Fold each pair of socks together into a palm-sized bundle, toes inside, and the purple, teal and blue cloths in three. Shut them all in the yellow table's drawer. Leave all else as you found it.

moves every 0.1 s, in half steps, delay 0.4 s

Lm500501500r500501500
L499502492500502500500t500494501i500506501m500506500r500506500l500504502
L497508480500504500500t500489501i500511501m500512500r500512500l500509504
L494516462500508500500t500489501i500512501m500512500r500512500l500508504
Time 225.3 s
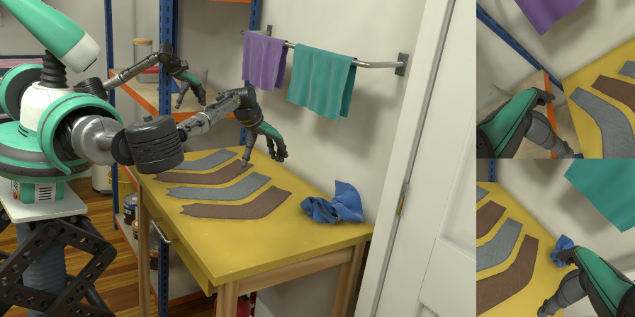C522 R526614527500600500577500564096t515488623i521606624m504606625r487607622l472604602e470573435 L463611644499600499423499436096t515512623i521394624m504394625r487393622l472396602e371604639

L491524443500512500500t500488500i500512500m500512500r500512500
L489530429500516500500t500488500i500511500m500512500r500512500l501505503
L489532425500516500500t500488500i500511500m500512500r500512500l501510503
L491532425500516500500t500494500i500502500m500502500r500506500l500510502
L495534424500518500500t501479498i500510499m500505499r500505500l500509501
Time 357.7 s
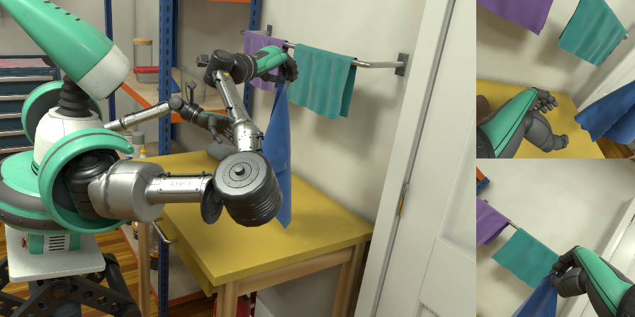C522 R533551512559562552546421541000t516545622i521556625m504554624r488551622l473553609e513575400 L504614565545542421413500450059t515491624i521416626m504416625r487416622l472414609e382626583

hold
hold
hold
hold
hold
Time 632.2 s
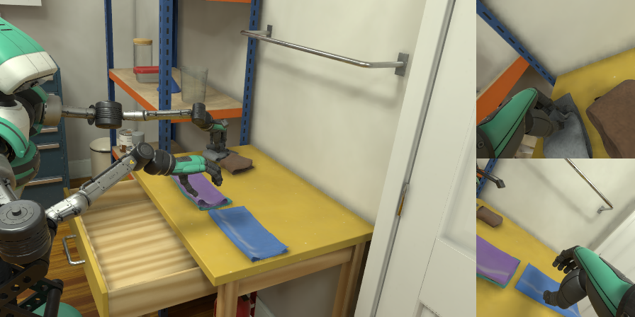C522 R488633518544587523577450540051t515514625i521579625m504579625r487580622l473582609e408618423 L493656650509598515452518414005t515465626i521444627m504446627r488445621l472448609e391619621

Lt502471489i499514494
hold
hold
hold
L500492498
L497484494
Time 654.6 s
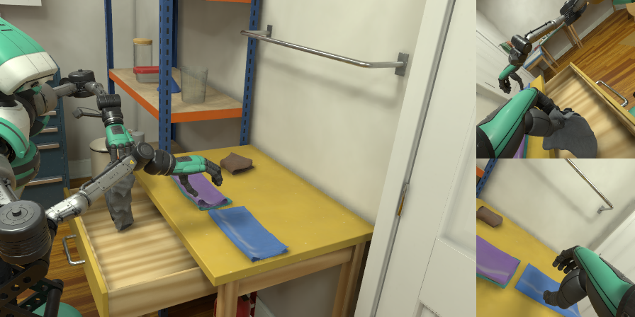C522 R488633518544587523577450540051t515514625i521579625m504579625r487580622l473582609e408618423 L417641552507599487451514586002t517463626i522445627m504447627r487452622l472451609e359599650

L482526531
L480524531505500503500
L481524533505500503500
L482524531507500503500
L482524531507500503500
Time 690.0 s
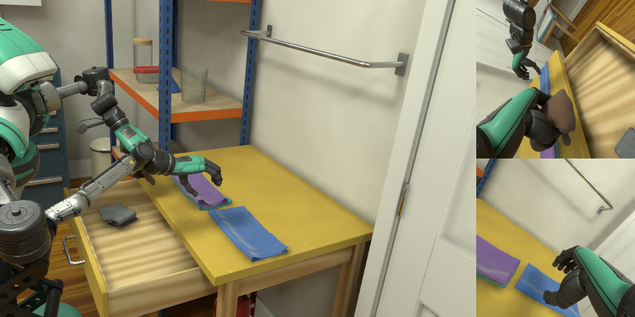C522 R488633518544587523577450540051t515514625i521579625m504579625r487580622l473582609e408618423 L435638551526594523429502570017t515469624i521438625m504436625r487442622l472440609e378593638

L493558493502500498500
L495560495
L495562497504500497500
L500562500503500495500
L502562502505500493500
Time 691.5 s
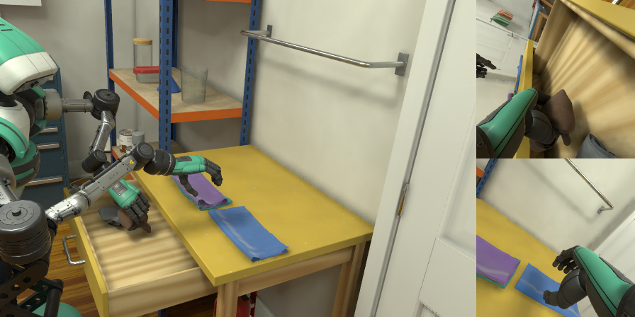C522 R488633518544587523577450540051t515514625i521579625m504579625r487580622l473582609e408618423 L432682548533589531430501571017t515469624i521438625m504436625r487443622l472440609e385613631

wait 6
L500506500
L500514500498500500500
L500522498496500503500
L498524498495500505500
L497522496495500507500
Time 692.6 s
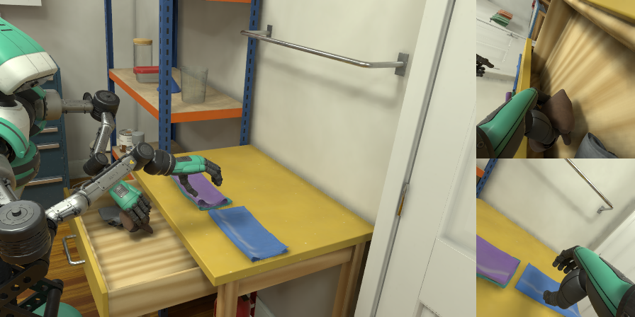C522 R488633518544587523577450540051t515514625i521579625m504579625r487580622l473582609e408618423 L433684548534588532430502571017t515469624i521438625m504436625r487443622l472440609e385614631

L497522494493500507500
L497522492493500507500
L497520494491500507500e498504500
L497516496491500507500
L497512496493500507500
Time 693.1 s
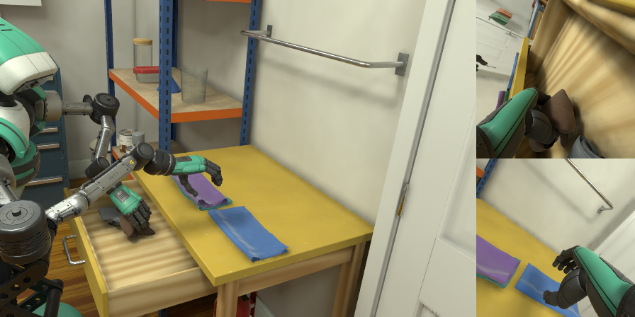C522 R488633518544587523577450540051t515514625i521579625m504579625r487580622l473582609e408618423 L432689548532590529430502571017t515469624i521438625m504436625r487443622l472440609e384617631

L498510498495500505500
L498510500
L498510500
hold
hold
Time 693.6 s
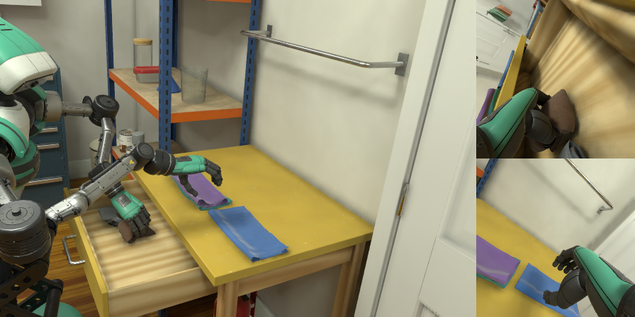C522 R488633518544587523577450540051t515514625i521579625m504579625r487580622l473582609e408618423 L432694546526594523430502571017t515469624i521438625m504436625r487443622l472440609e384619631

hold
Lt501500500i501498501r500498500l500499500
Lt501502500i501496501m500498500r500494500l500494500
Lt501504500i501494501m500497500r500491500l500491500
Li501493501m500497500r500492500l500491500
Lt501503500i501492501l500495500
Li501492501
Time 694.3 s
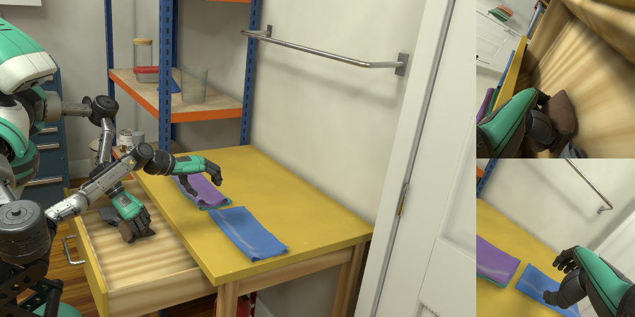C522 R488633518544587523577450540051t515514625i521579625m504579625r487580622l473582609e408618423 L432694546525594521430503571017t514470624i520439625m504436625r487442622l472440609e383619631

Lt501502500i501491501
Lt501503501i501491502m500499500r500498499l500499500
Lt502505501i501488502m500497500r500497499l500497500
Lt502505501
Lt502505500i501489501
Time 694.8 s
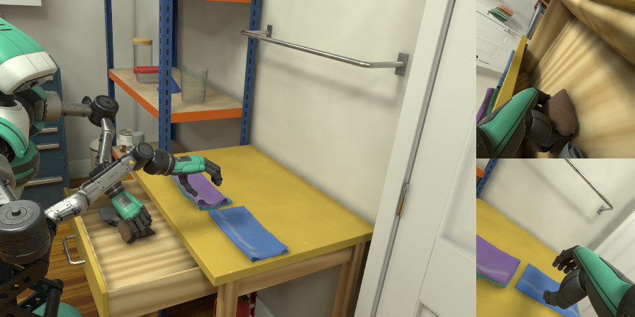C522 R488632518544587523577450540051t515514625i521579625m504579625r487580622l473582609e408618423 L432694546525594521430503571024t514473624i521436624m504433625r487433622l472430609e383619632

L500510502500500502500i501491501
Lt502507500i501489501m500497500r500497500l500497500
Lt502506500
Lt502506500
Lt502506500i501492500m500497500r500497500l500497500
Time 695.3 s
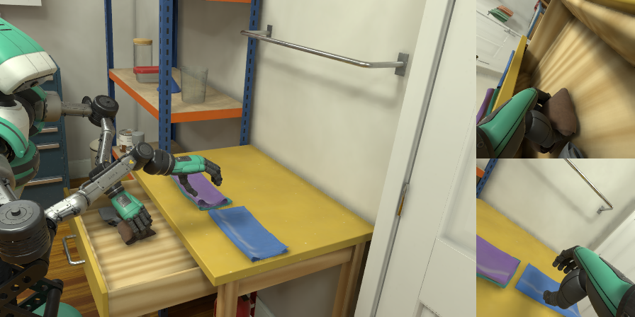C522 R488632518544587523577450540051t515514625i521579625m504579625r487580622l473582609e408618423 L431694546525594521430503571033t514477624i521428625m504430625r487430621l472428609e383619632

Lt502506500i501492500m500497500r500496500l500497500
Lt502506500m500496500l500496500
Lt502508500i501493500m500496500r500496500l500496500
L500508502m500496500r500496500l500496500
Lt502509500i500493500m500495500r500495500l500495500
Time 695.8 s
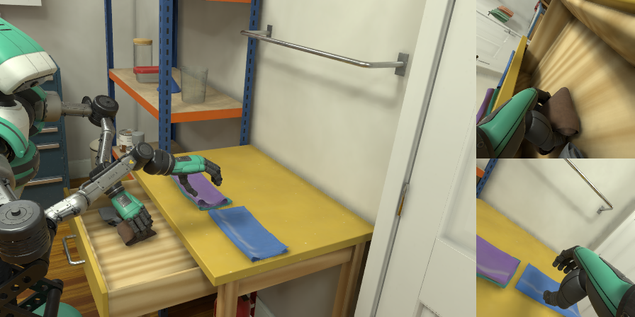C522 R488632518544587523577450540051t515514625i521579625m504579625r487580622l473582609e408618423 L432694546525595520430503571044t515483624i521421625m504426625r487426621l472424609e383619632

L500508500i500495500
Lt502510500i500494500m500495500r500495500l500495500
hold
Li501497500
L498508502t503508501i501496500m500496500r501496500l500497500
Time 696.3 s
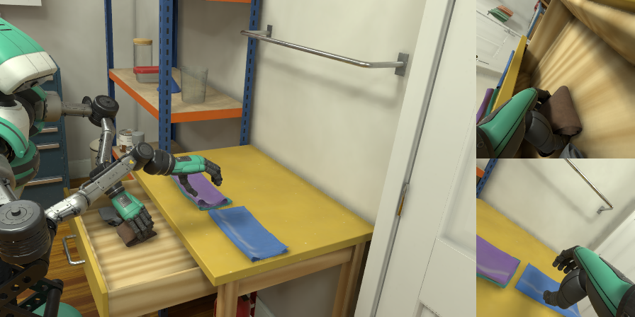C522 R488632518544587523577450540051t515514625i521579625m504579625r487580622l473582609e408618423 L432694545525595521430503571057t515489624i521414625m504420626r487419621l472417609e383619631

Li501496500
Lt503508500i501495500m500496500r500496500l500497499
Lt504508499i501495499m500496500r500496500l500497499
L498508502t504510499i501493499m500495500r500495500l500495498
Lt504509499i500492499m500495500r500495500
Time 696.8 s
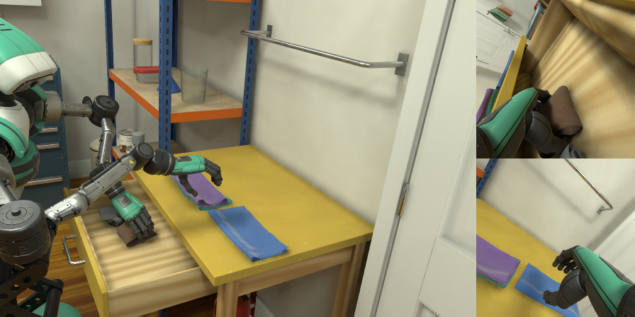C522 R488632518544587523577450540051t515514625i521579625m504579625r487580622l473582609e408618423 L432694545525595521430503571067t514495624i521411625m504414626r487414621l472411609e384619631

Li500497500
Lt504507499i499500501m500496500r500496500l500496498
Ll500495498
Lt504506500i499499501m500495500r500495500l500493497
hold
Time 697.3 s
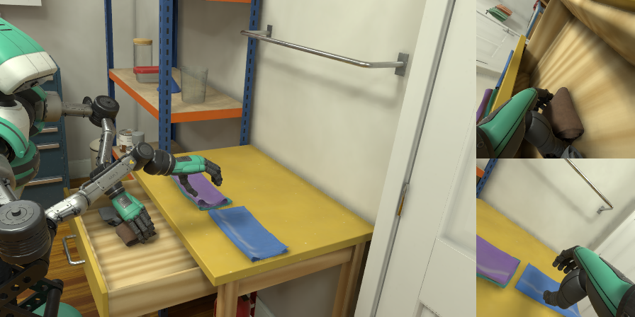C522 R488633518544587523577450540051t515514625i521579625m504579625r487580622l473582609e408618423 L432695545524595521430502571084t514504624i522402625m504408626r488407621l472407608e384619631

L500506500t504502500
Lt504499501
Lt504497501
Lt504495501i501500500
Lt503494501
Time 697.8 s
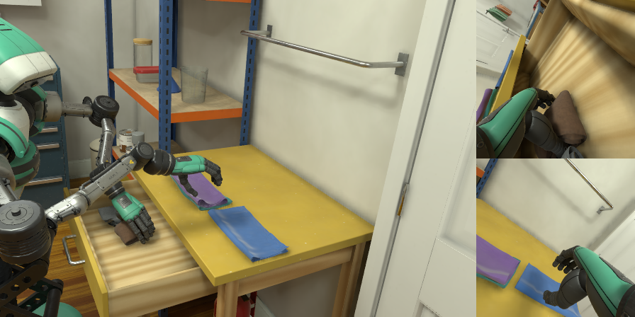C522 R488632518544587523577450540051t515514625i521579625m504579625r487580622l473582609e408618423 L432695545524595521430502571095t515512623i521401626m504402626r488401621l473401605e384620631

Lt503493501
Lt503492502
Lt503494502i501498500m500497500r500497500l500499499
Li501497500l500498499
hold
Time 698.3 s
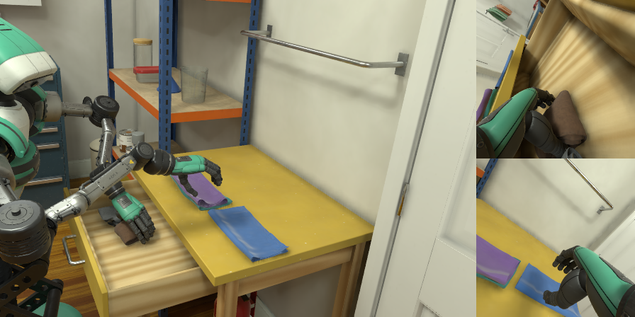C522 R488632518544587523577450540051t515514625i521579625m504579625r487580622l473582609e408618423 L432695545524595521430502571095t515511623i520401626m504402626r487401621l473401605e384620631

Lt504494502
Lt504495502i500499500m500498500r500498500l499498499
Lt504497501i500497499m500497500r500497500l499498499
hold
Li500498500
Lt504498501
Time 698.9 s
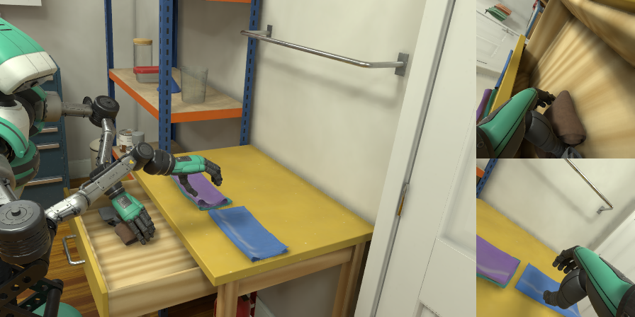C522 R488632518544587523577450540051t515514625i521579625m504579625r487580622l473582609e408618423 L432695545524595522430502571096t515509624i521398625m504399626r487398621l473399604e384620630

hold
hold
Lt504498500
hold
hold
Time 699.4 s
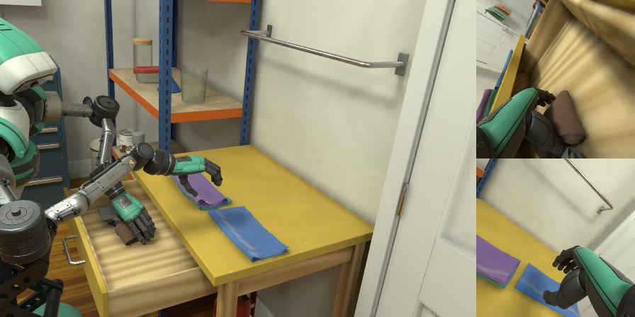C522 R488632518544587523577450540051t515514625i521579625m504579625r487580622l473582609e408618423 L432695545524595522430502571096t515510624i521396625m504396626r487396621l472397603e384619630

Lt504498500
hold
Lt504496501
Lt504495501
Lt504496501
